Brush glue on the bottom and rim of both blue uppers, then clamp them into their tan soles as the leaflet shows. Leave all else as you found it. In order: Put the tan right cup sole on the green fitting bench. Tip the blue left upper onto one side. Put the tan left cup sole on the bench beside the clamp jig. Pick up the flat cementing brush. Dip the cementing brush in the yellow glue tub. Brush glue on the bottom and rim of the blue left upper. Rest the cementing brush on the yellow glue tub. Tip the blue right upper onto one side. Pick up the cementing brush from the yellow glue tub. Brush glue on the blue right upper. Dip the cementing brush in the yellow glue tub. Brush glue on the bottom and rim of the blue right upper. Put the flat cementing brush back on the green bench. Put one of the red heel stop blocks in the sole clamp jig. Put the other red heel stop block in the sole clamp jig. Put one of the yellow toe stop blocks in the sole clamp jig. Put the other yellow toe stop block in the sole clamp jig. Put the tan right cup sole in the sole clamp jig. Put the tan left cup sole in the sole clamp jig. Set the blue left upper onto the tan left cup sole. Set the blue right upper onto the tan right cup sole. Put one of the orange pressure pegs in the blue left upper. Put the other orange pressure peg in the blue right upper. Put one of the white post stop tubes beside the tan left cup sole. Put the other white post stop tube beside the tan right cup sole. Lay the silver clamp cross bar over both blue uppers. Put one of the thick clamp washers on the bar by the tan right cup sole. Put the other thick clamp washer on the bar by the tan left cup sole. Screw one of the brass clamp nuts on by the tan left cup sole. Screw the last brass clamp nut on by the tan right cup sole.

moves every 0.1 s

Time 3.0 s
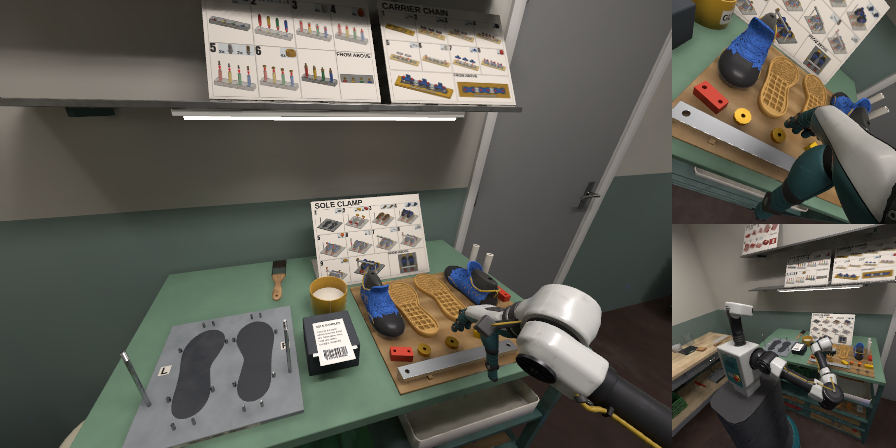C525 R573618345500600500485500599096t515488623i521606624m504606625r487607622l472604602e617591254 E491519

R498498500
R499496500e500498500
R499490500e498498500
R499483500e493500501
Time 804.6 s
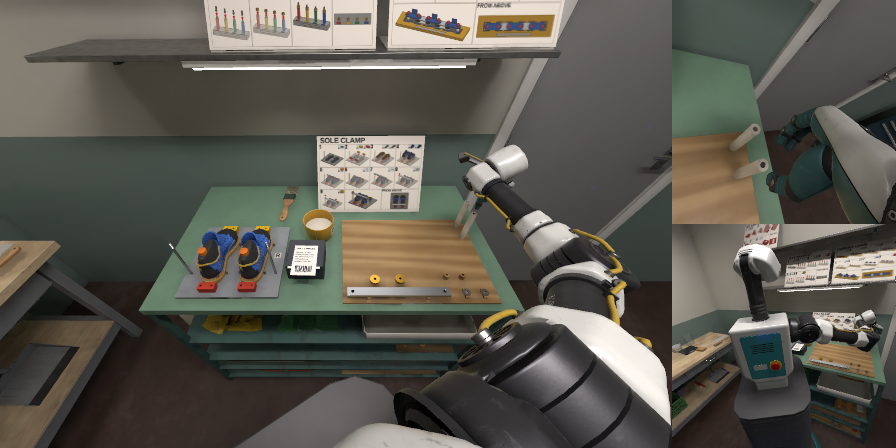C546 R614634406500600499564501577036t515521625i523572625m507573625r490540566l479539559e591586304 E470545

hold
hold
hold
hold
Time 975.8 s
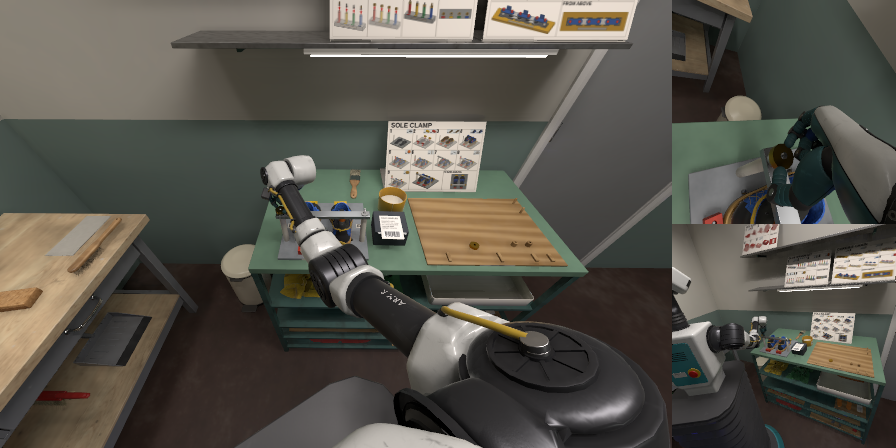C545 R452641405501600501424500565016t517524607i518566608m506544574r490540566l478539560e499602316 E470545

Rt500505498i501495497r500500497l501500497
Rm500500497l501500497
Rt500506498i501493497m500500497r500500497l501500497
Rm500500497r500500497
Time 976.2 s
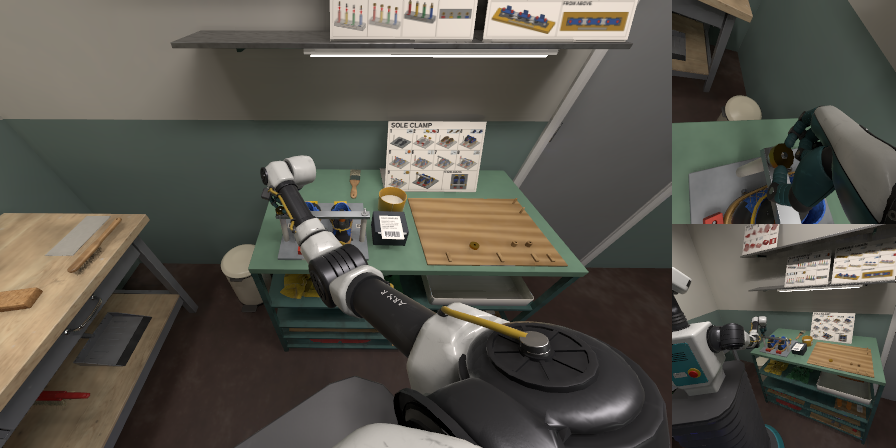C545 R452641405501600501424500565014t517526606i518566608m506544570r490540563l479539556e499602316 E470545

Rm500500497r500500497l500500498
Ri501493498m500500497r500500497l500500498
hold
Rm500500497r500501497l500501498
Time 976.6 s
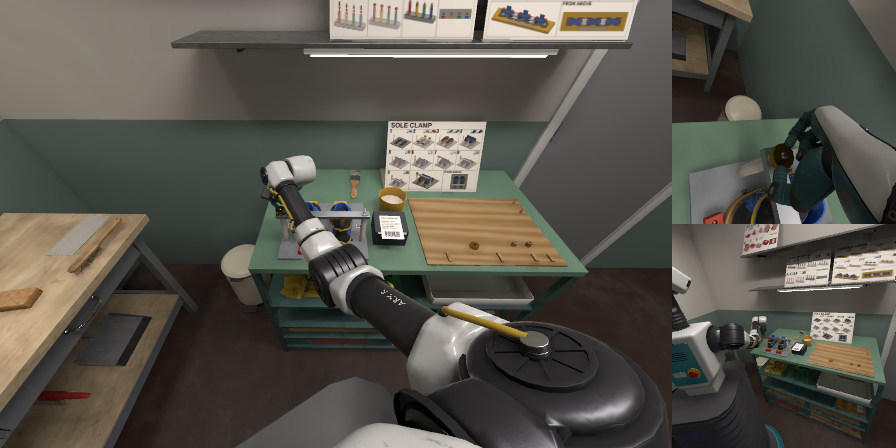C545 R452641405501600501424500565014t517526607i517566608m506544567r491540559l479539554e499602316 E470545

hold
Rm500500497
Rm500501498r499501499l500501499
hold
hold
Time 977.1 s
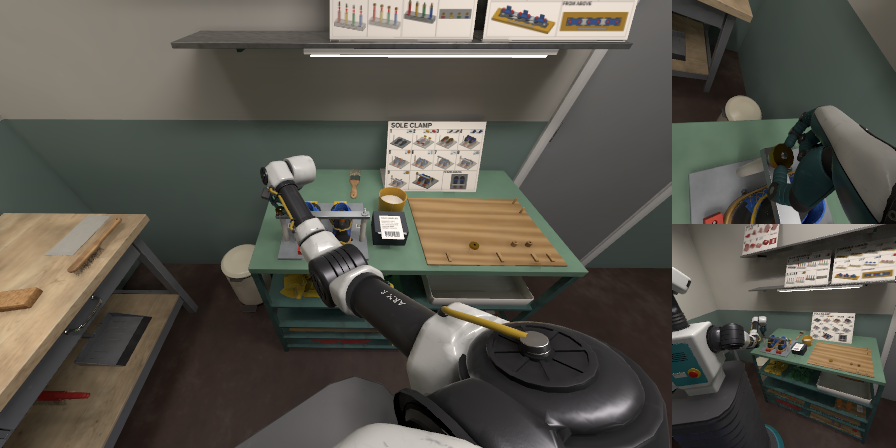C545 R452641405501600501424500565014t517526607i517566608m506545563r490542556l478541551e499602316 E470545

Rr500501499l500501499
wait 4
R500499498
hold
hold
Rt501506498i501494498m500500501r500500501l500500501
Rt501500500i500502500m500500502
Rt500497500i500505500m500500503r500499502l500499502
Rt496497500i504504500r500499502
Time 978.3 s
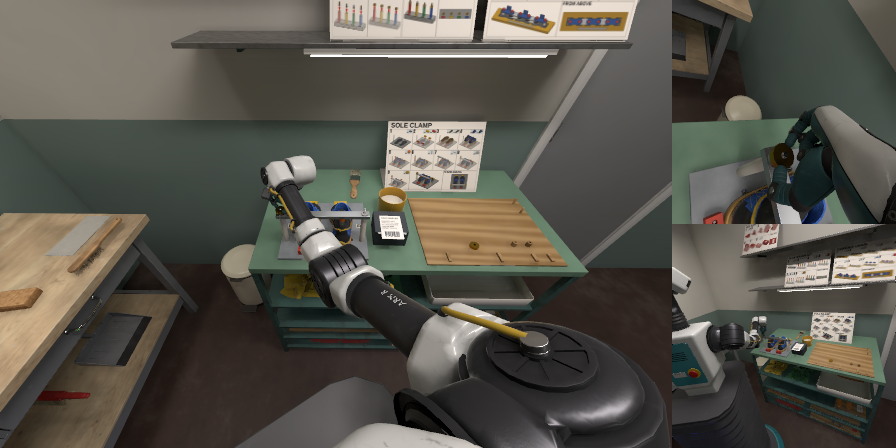C545 R452641405501600501424500565016t517526606i517569608m506545565r490542557l478542552e499602316 E470545

R499499499t490499500i509501500m500500502r500499503l501499502
Rt486502500i513496500m500500502
Rt487504500i511495500r500500502
Rt494505500i505494500m500500502l500500501
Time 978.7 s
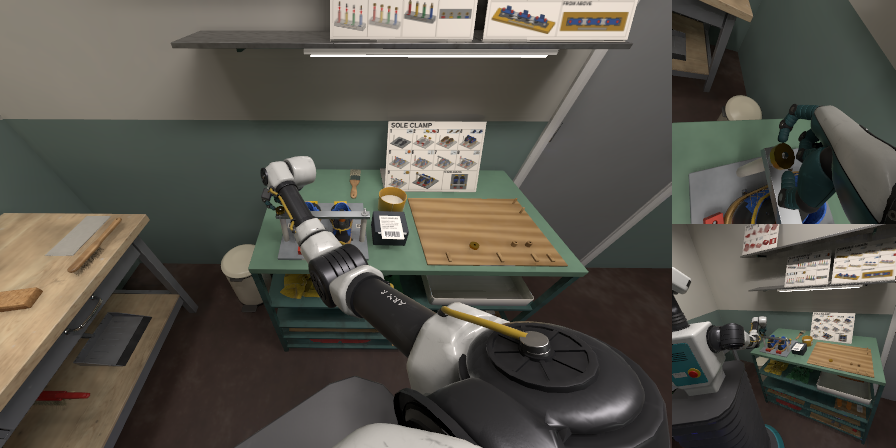C545 R452641405501600501424500565015t504526607i530567608m506545567r490541560l479541554e499602316 E470545

Rt501508499i499492498r500500501
Rt506510498i495490497l500500501
Rt508507499i495492497r500500501
Rm500500501
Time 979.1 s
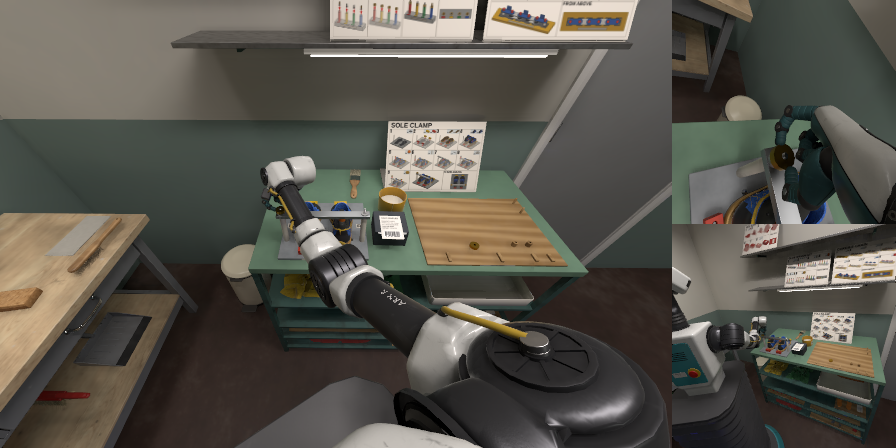C545 R452641405501600501424500565007t504532606i530562608m506545569r490541561l478541555e499602316 E470545

Rt507505499i494494497
Rt508505498i494494497
Rt508504497i493494496
Rt509504497i493494496l500500501
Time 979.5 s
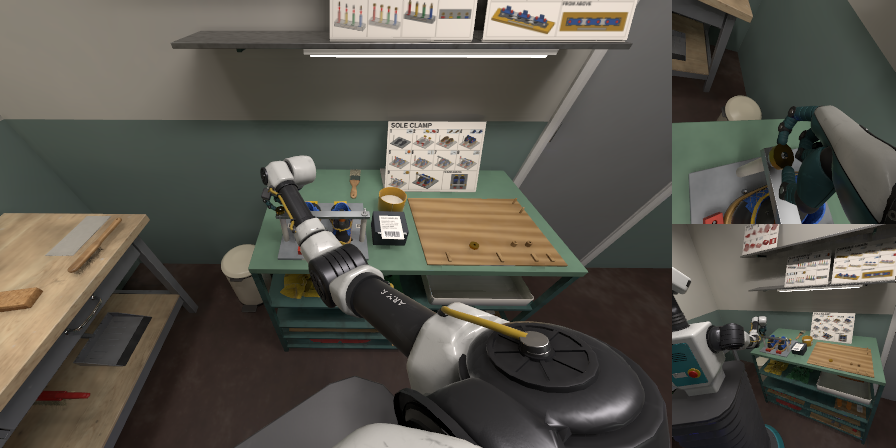C545 R452641405501600502424500565009t508530608i527565609m506545570r490541561l478541555e499602316 E470545

Rt509504496i493493495
Rt509505496r500500501
Ri496491496
Rt503498499i497499499
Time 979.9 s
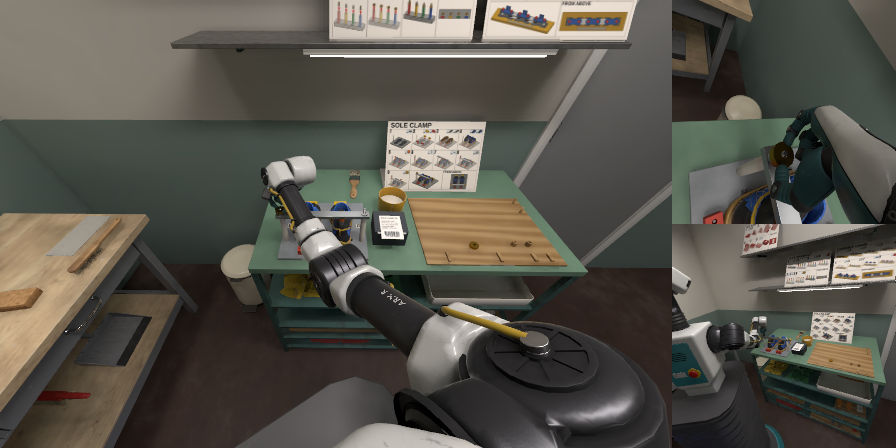C545 R452641405501600501424500565013t516528607i519567609m506545570r490541562l478541556e499602316 E470545

Rt501497499i498502499
Rt501496500i500504500
Rt498497500i502503500
Rt493499500i507501500
